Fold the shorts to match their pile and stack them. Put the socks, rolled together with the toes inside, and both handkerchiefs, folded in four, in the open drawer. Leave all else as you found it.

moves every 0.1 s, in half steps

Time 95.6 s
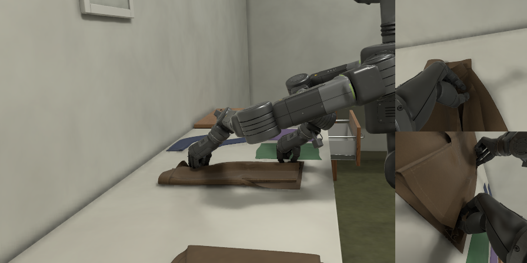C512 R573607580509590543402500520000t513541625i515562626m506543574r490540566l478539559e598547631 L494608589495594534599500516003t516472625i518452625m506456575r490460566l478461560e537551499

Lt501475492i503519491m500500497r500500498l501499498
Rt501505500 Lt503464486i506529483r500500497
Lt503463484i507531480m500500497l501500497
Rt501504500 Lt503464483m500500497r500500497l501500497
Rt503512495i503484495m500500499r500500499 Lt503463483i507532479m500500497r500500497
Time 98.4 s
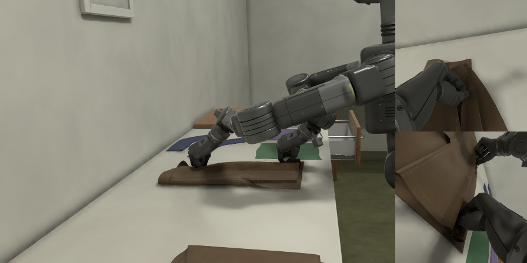C512 R573607580509590542402500520000t514545625i515560626m507545563r490543556l478542551e598547632 L494607588495594533599500516000t517466625i517453624m506455563r490457556l478458551e537551499

R501474496496500500500 L500476496
R501468496496500500500 L500470496498500500500
R501466496496500500500e494468503 L500466496496500500500
R500466496496500502500e490452501 L500464496
R500466496496500500500e490444499 L500466498496502500500t503463482
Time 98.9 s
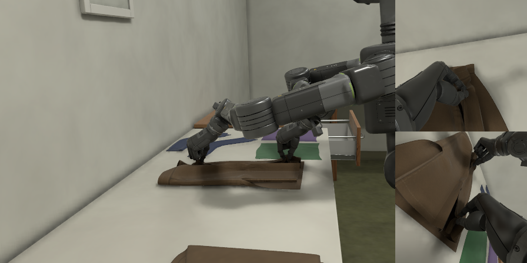C512 R573599578508592539402500520000t514545625i516560626m507545563r490543556l478542551e597540632 L493600587495595531599500516000t517466625i517453624m506455563r490457556l478458551e536548498

R501468496496500500500e492446499 L500470496496500499500
R501470496496500500500e494454501 L500472498
R502476498496500500500e498466500 L502476498498500500500
R502486500
hold
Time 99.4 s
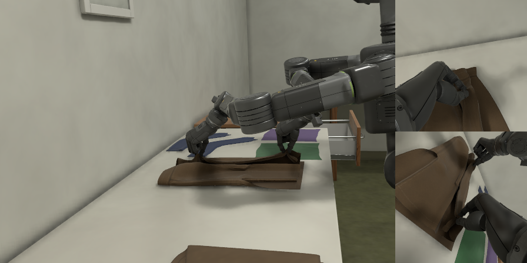C512 R572593578507593536402500520000t514545625i516560626m507545563r490543556l478542551e595530632 L493595586495596529599500516000t517466625i517453624m506455563r490457556l478458551e535544498

hold
R502498500
hold
L502496500
hold
L502494502
hold
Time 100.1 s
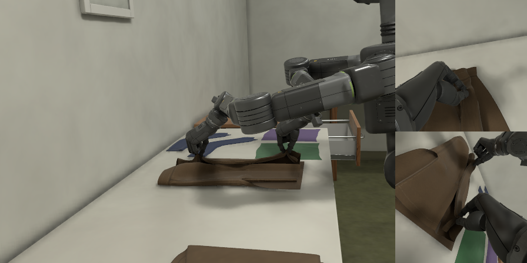C512 R572593577508593536402500520000t514545625i516560626m507545563r490543556l478542551e595530632 L493595586495596529599500516000t517466625i517453624m506455563r490457556l478458551e535544498

hold
hold
hold
R499482492496498500500 L500486496498502500500
R496466484494496501500 L499476490496504499500
R495456478492494503500e498462498 L496468486494504499500
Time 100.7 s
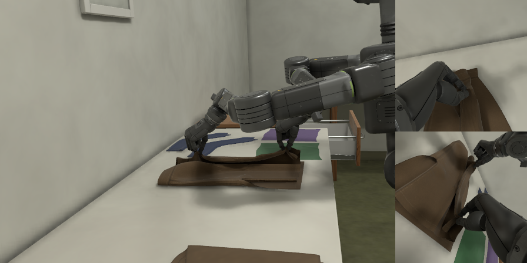C512 R571589575507594534402500518000t514545625i516560626m507545563r490543556l478542551e595529632 L492592585496596527599500514000t517466625i517453624m506455563r490457556l478458551e535543498

R495454474490494501500e497446494 L498468484494504499500
R492448471490494501500e499452494 L496462482494504501500
R490448471490492501500e501468496 L495462478492506501500
R490446467488492501500 L493460477492506499500
R490444465486492502500 L493462475492506499500
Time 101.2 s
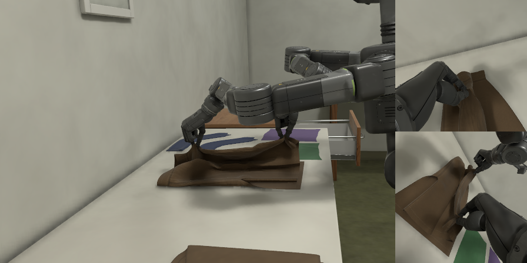C512 R569576566504597524401501512000t514545625i516560626m507545563r490543556l478542551e595519630 L490583579498598521600500510000t517466625i517453624m506455563r490457556l478458551e534538494

R489442459486492502500 L493458475492506499500
R487444457488492503500 L492458471492506499500
R486444455488490503500e498468484 L492458469492506499500
R486446453488490501500e502448482 L492458467492506499500
R484446452490488501500e507430475 L492462465490506499500e501472476
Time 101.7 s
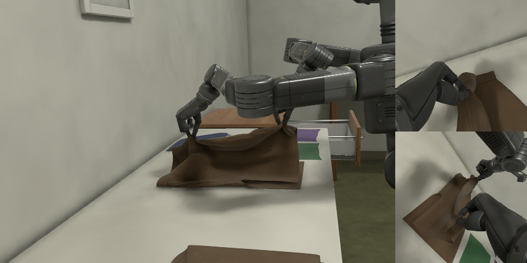C512 R564562554500599514400500503000t514545625i516560626m507545563r490543556l478542551e595510627 L488573571500599514600500504000t517466625i517453624m506455563r490457556l478458551e534532489

R484446450490488499500e506438471 L489462463492504501500
R483448448490488499500e508440471 L487462461492504501500
R485452447492488499500e506452471 L489466461492506501500
R484456450492488501500e508454467 L487468459492506501500
R484456450492488501500e508458465 L487468459492504501500
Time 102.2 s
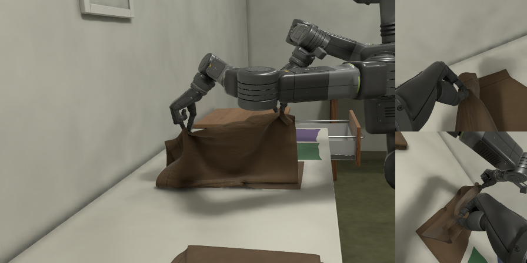C512 R560551541500600507400501493000t514545625i516560626m507545563r490543556l478542551e597495618 L484565561500600507600500499000t517466625i517453624m506455563r490457556l478458551e535526482

R484460452494488501500e509458463 L489470459494504499500
R486464451494488501500e508466465 L489472463494504499500
R486466455492490501500e508470467 L489474463494504501500
R487468457492492501500e508474467 L490476467494504501500
R489474463494492501500e502486469 L492480469494502501500
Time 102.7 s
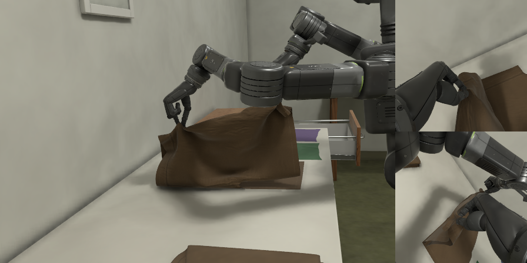C512 R555541527500600501401500483000t514545625i516560626m507545563r490543556l478542551e599486609 L481558549500600501600500496000t517466625i517453624m506455563r490457556l478458551e536523476

R492478467496492500500e497498474 L493484473496502500500
R496484480e496502484 L496488482
Re497502492
R502496502498500500500
hold
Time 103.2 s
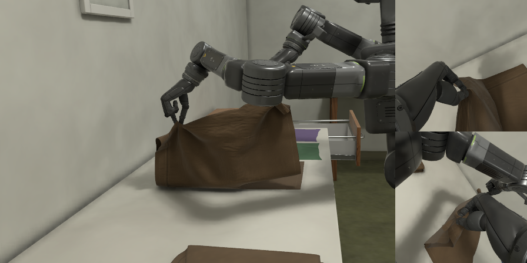C512 R553539524500600500402500480000t514545625i516560626m507545563r490543556l478542551e599486606 L479557546500600500600500495000t517466625i517453624m506455563r490457556l478458551e537522474

hold
R504498500
hold
R506498499
hold
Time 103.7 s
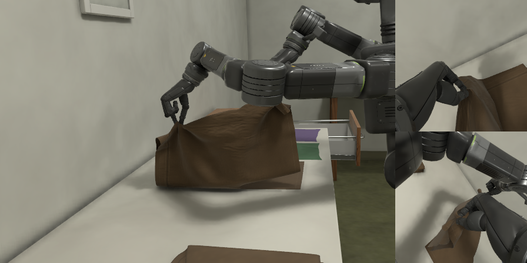C512 R554539523500600499402500480000t514545625i516560626m507545563r490543556l478542551e599486606 L479557546500600500600500495000t517466625i517453624m506455563r490457556l478458551e537522474

hold
hold
hold
hold
hold
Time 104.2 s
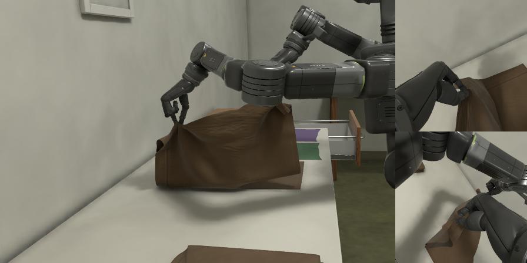C512 R554539523500600499402500480000t514545625i516560626m507545563r490543556l478542551e599486606 L479557546500600500600500495000t517466625i517453624m506455563r490457556l478458551e537522474

hold
hold
hold
hold
hold
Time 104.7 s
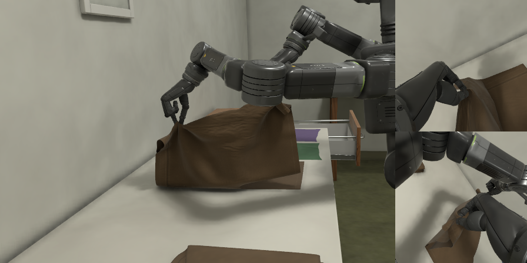C512 R554539523500600499402500480000t514545625i516560626m507545563r490543556l478542551e599486606 L479557546500600500600500495000t517466625i517453624m506455563r490457556l478458551e537522474

hold
hold
hold
hold
hold
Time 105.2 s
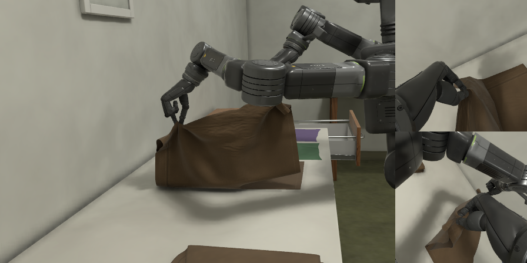C512 R554539523500600499402500480000t514545625i516560626m507545563r490543556l478542551e599486606 L479557546500600500600500495000t517466625i517453624m506455563r490457556l478458551e537522474

hold
hold
R504498503 L504498501498500500500
R508504513498502500500 L505500509496502500500
R509510523494502499500 L508502519494502501500
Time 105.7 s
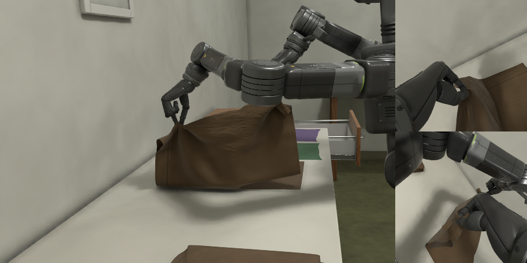C512 R554540525500600498402500481000t514545625i516559626m507545563r490543556l478542551e599486607 L480557547500600498600500494000t517466625i517453624m506455563r490457556l478458551e537522475

R510514531492504499500 L509504525492502501500
R510518535492504499500 L509508527492502501500
R512520535492504497500 L511508527492502501500
R514522535490504497500 L511510527490500501500
R515522536490506497500e510512547 L512512529490502501500
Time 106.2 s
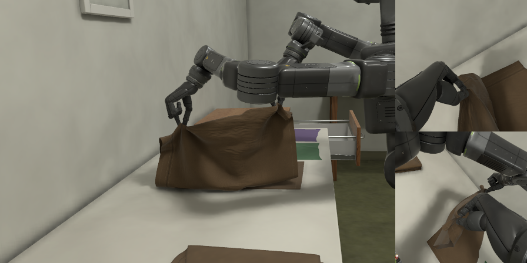C512 R557546533502599490401500485000t514545625i516559626m507545563r490543556l478542551e599490618 L482560554499600490600500493000t517466625i517453624m506455563r490457556l478458551e535522482

R515524538490506499500 L512514533490502501500
R513526541488506499500 L512514531488502501500
R515528542488506498500 L512514533488502501500
R514532545488506498500 L512518533488502501500
R515534542486508500500 L512522533488502501500
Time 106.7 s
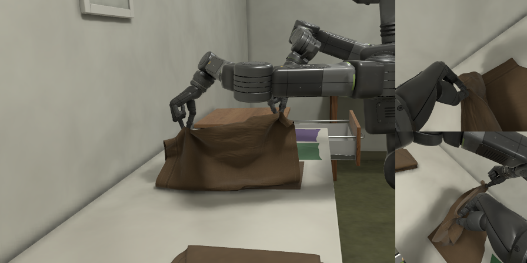C512 R560554544502598478400500491000t514545625i516559626m507545563r490543556l478542551e602496632 L484565562498598480600500491000t517466625i517453624m506455563r490457556l478458551e534523492

R515536542486508500500 L512524533488502501500
R516536544486506500500 L512526533488502501500
R516536544486506500500e525536555 L512526535488500501500
R518538544486508500500 L512526535486500502500
R518538544486508500500 L512526535486502502500
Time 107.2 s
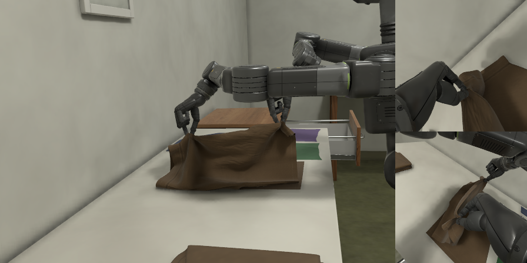C512 R563564555501594466400500498000t514545625i516559626m507545563r490543556l478542551e608506646 L487573570497595469600500490000t517466625i517453624m506455563r490457556l478458551e534526505

R518540544486508498500 L512528533488502501500
R516538544486508500500 L512528533490502503500e508506545
R516540544488508501500 L512528531490502503500
R515538542488506501500 L512524531490502501500
R515538542488506501500 L512526531490502501500
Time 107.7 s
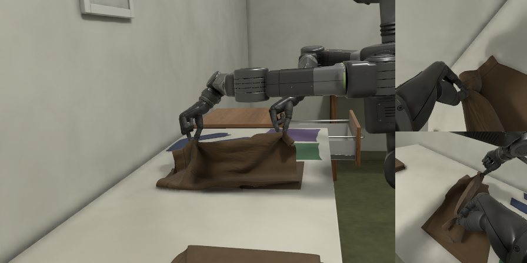C512 R567575566498589454400500504000t514545625i516559626m507545563r490543556l478542551e618520660 L489580579495592460599500489000t517466625i517453624m506455563r490457556l478458551e536528517

R515538540488508501500 L512526529490502501500
R515538538488508501500e551540536 L511526527490502503500
R515536536490506501500 L509524527492502503500
R515534536490506501500 L509524525492502501500
R514534535490506501500 L509524523492502501500
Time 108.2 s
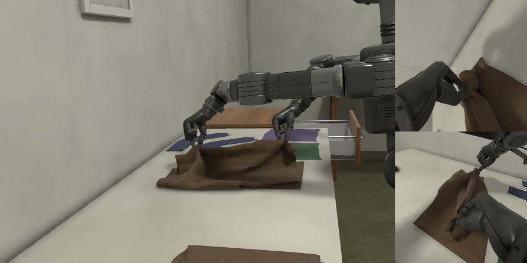C512 R570584575494584447401499510000t514545625i516559626m507545563r490543556l478542551e632531668 L491587585494588453599500487000t517466625i517453624m506455563r490457556l478458551e540532528

R512532533490506501500 L509524523492502501500
R512530531492506501500 L509522521492502501500
R512530531492506501500 L508522519492502501500
R511528527492506501500 L506520517494502503500
R509526525492504501500 L506518517494502503500
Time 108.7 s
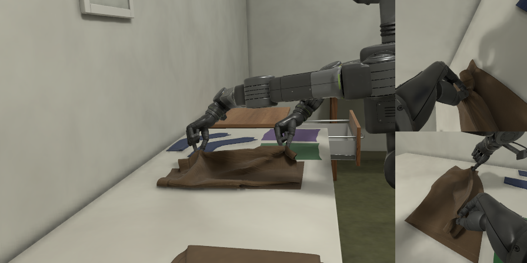C512 R573593584490579440401500516000t514545625i516559626m507545563r490543556l478542551e645539673 L493594591492584447599500485000t517466625i517453624m506455563r490457556l478458551e545536538

R509524523492504501500 L506516515494502501500
R507522521494504501500 L506514513494502501500
R505512511 L503508506
L502502500
hold
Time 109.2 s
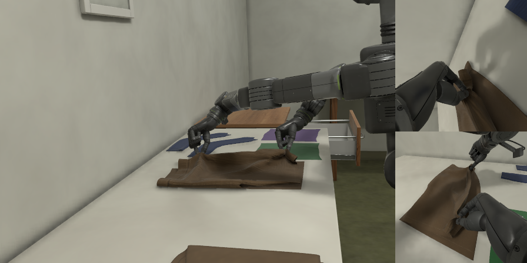C512 R574597588489577437402500518000t514545625i516559626m507545563r490543556l478542551e651542674 L494597594491582444599500484000t517466625i517453624m506455563r490457556l478458551e549539544

hold
L502496498
hold
R500498496
R498498496
hold
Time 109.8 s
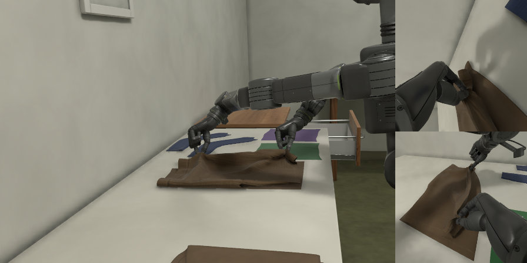C512 R573597588489577437402500518000t514545625i516559626m507545563r490543556l478542551e651542674 L494596594491582444599500484000t517466625i517453624m506455563r490457556l478458551e549539544

hold
hold
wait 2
R502504502498502500500 L500506502500498500500
R505512505 L500514504500496500500
R507518509498502500500 L503518508498494500500e530524529
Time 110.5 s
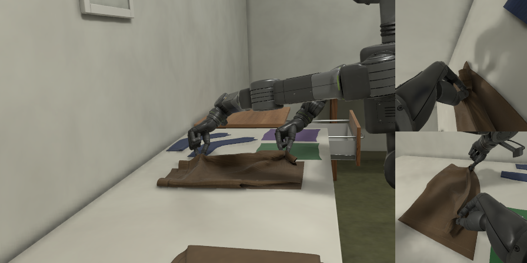C512 R574598589488576436402500519000t514545625i516559626m507545563r490543556l478542551e652544674 L494599595492582443599500486000t517466625i517453624m506455563r490457556l478458551e550540546

R509518509498502500500 L503516506498494500500e532524532
R507516507496502500500 L503518508e535518536
R507514505 L501514506500496500500e534512534
R504510503500502500500 L502510502e525508525
hold
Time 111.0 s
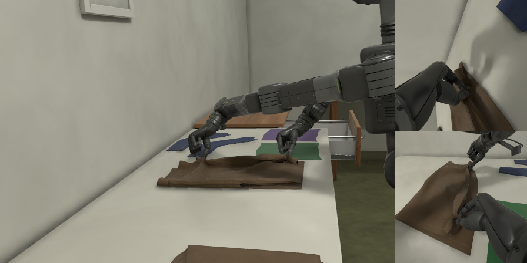C512 R575602591487575435402500520000t514545625i516559626m507545563r490543556l478542551e656546674 L494603597495581442600500490000t517466625i517453624m506455563r490457556l478458551e558544554

hold
R500498498500500500500
hold
hold
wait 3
L501498494
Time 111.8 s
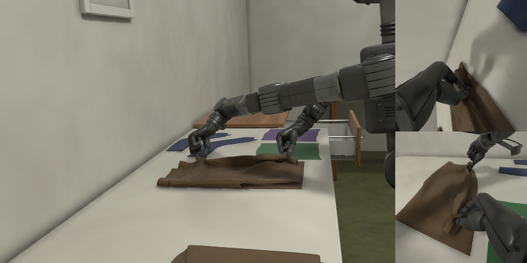C512 R575602591487575435402500520000t514545625i516559626m507545563r490543556l478542551e656546674 L494603597494582442600500490000t517466625i517453624m506455563r490457556l478458551e558544554

hold
hold
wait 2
Rt505530484i507467483m500500501l500500501 Lt502467485i506529482r500500501
Rt503509495i503485493m500500502r500500503l500500503 Lt500485494i502508495m500501505r500500503l501501503
Rt501483500i500507499m500500506r501496506l501498506 Lt498507500i498483501m500502508r500502508l501502507
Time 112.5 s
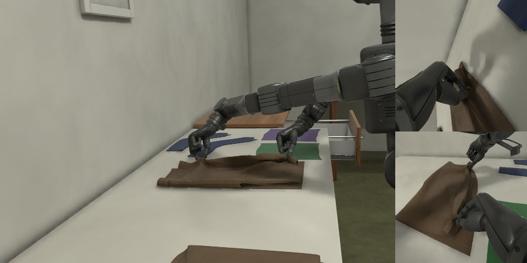C512 R575602591487575435402500520000t514544624i516559625m507545564r490543558l478542552e656546674 L494603596494582442600500490000t517465624i518451625m506456565r490458558l479459553e558544553

Rt501475500i499515500m500499506r501496507l501498507 Lt498516500i498479501m500501507l500501505
Rt501473499i499519500m500499505r500498506l501498505 Lt498519500i497472500m500500506r500501503l500501503
Rt500483499i499512500r500500504 Lt499512500i498483500m500500504r500500502l500500502
Rt500495500i500504500m499499505l500500502 Lt500504500i499493500m500500502r500500502
Ri500499500l500500501 Lm500500502
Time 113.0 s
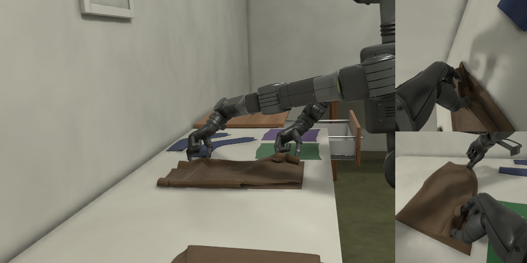C512 R575602591487575435402500520027t515518624i515576625m506543572r490540565l479539559e656546674 L494603596494582442599500490026t515482624i515425625m506457573r490459565l479460558e558544553

Lt500499500r500500502l500500501
hold
hold
Ll501501501
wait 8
R503488512504500500500 L509488507504502500500
R505476526506500499500e509458511 L516480516506504499500
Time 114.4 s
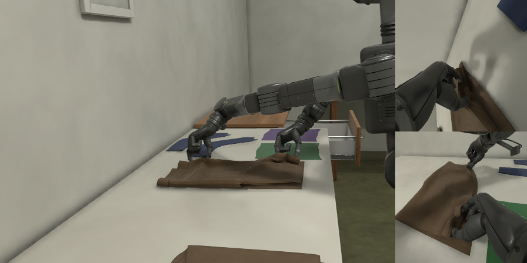C512 R575602591487575435402500520025t515519624i515575625m506543574r490540566l478539559e656545674 L494603597494582442599500490025t515481624i515425625m506457574r490459566l479461560e557544553

R508466533510500499500e514446512 L520470518508506501500
R508460533512500497500 L524466511510508499500
R504454532518500496500 L522454499516508498500
R497450529522500495500 L521450489520506496500
R491448523526498495500 L518446482520504496500
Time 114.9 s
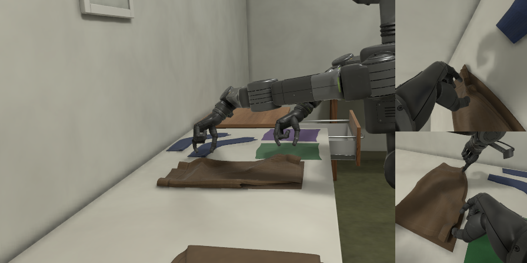C512 R576592602488583446402500521025t515519624i515575625m506543574r490540566l478539559e659531677 L500593600492588453599500483025t515481624i515425625m506457574r490459566l479461560e547539541

R484450520526498495500 L518446480520504496500
R484454516522500495500 L515446476518504496500
R485460512518500496500e477454491 L513454474514504496500
R491476505512500497500e481466494 L508472483508502497500
R496490500
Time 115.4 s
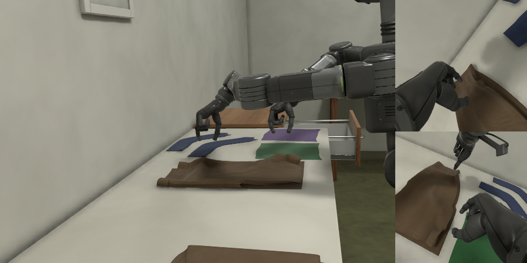C512 R572581607492592462402500520025t515519624i515575625m506543574r490540566l478539559e654518676 L503581595493594467598500480025t515481624i515425625m506457574r490459566l479461560e539534527

hold
hold
hold
hold
L501500496
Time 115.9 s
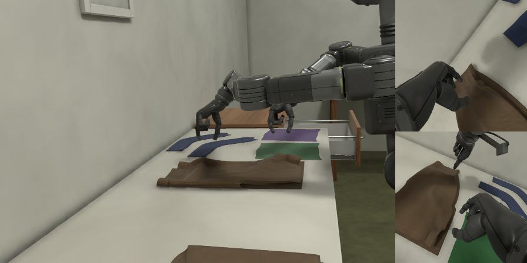C512 R572582607492592462402500520025t515519624i515575625m506543574r490540566l478539559e653518676 L503581596493594466598500480025t515481624i515425625m506457574r490459566l479461560e539535527

hold
R500500496 L500500498
hold
hold
hold
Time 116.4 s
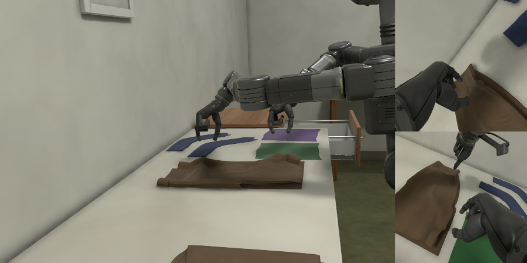C512 R572582607492592462402500520025t515519624i515575625m506543574r490540566l478539559e653518675 L503582596493594466598500480025t515481624i515425625m506457574r490459566l479461560e539535527

R480496500t500498500i500502500 L510496465508500499500t500505500i500496500e486498455
R458498505502498500500 L518496433516502498500e474506406
R442500503506498499500 L521496409522504495500i500496500e473510376
R436502504506498499500 L526500400525506493500e479516366
R432500506506498501500 L527496394527506493500e492514354
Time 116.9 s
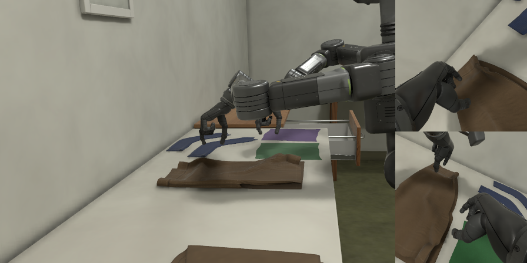C512 R559582608494593465402500519028t515517624i515577625m506543574r490540566l478539559e644516673 L508582577495598483597501477032t515485624i515421625m506457575r490459566l479461560e534537504

R432504506506498501500 L527498394527504493500e506516350
R434508504506498499500 L525498396527504493500e520512352
R436514502506498499500 L524506398527506491500e534510355
R439522493506498501500 L519520409525506491500
R444536487504496501500 L516542419521504493500
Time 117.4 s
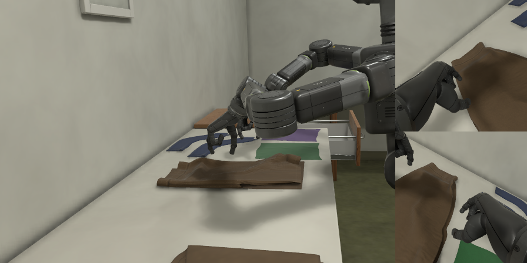C512 R543586609495595469401500517028t515517624i515577625m506543574r490540566l478539559e629516666 L514584554501600505596500473032t515485624i515421625m506457575r490459566l479461560e541540466

R454542484504498500500 L514554434515504494500
R464540484 L510552446514504496500
R478524489 L506532469508502497500
R496506497500500502500
L504498501
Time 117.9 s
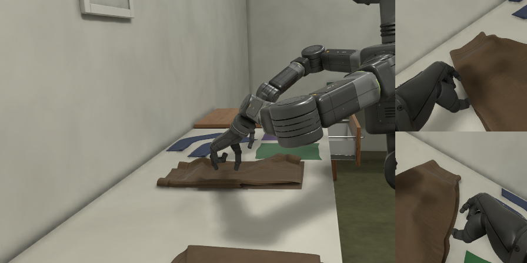C512 R535594605495596471401500515028t515517624i515577625m506543574r490540566l478539559e621521662 L516594543504599515596500470032t515485624i515421625m506457575r490459566l479461560e550542450

hold
hold
hold
R502498502 L500498502
R502498504 L500496504
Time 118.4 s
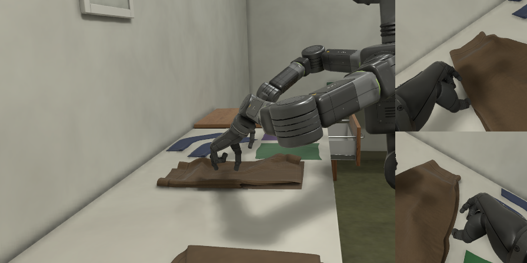C512 R535594605495595471401500515028t515517624i515577625m506543574r490540566l478539559e621521662 L516594544505599514596500471032t515485624i515421625m506457575r490459566l479461560e550542451

L502496504
hold
hold
hold
R502502502 L502502502500498500500
R502508504 L502508502
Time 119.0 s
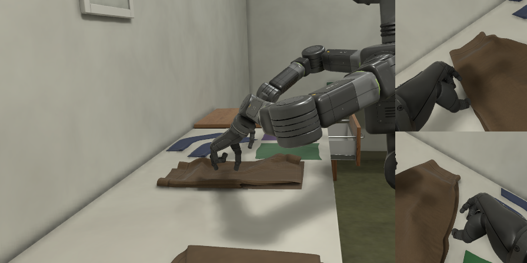C512 R535594606495595471401500515028t515517624i515577625m506543574r490540566l478539559e621521662 L516595544504599514596500471032t515485624i515421625m506457575r490459566l479461560e549542451

R505514505 L504512501500496500500
R505514505500498500500 L504512503
R505516505 L504512503500496502500
R502516504 L502512502500496502500
R502518504 L502514502500496500500
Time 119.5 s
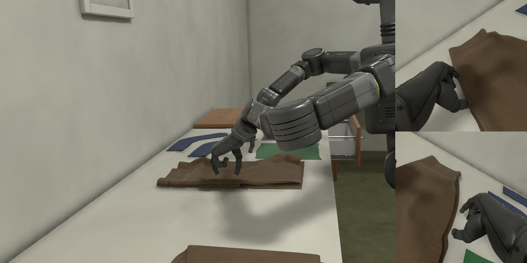C512 R536599607496596471401500515028t515517624i515577625m506543574r490540566l478539559e621524662 L516599544503599515597500474032t515485624i515421625m506457575r490459566l479461560e549544452

R502520502500500500500 L502514502500496500500
R502522502 L502514502500496500500
R504522500 L502512502500496500500
R504520500e493508495 L502512502
R502516498e493506495 L504510501500498500500
